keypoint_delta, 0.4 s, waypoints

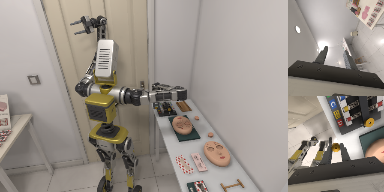R 81 852 1244, 0 100 0, 100 0 -5, 26. L -478 175 1225, -80 15 -58, 29 94 -17, 50. Base. Camera 960, -2 51 86, 100 3 0

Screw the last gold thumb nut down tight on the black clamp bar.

R500500500508500499493500500 L501500500501504500498496502 B500500527
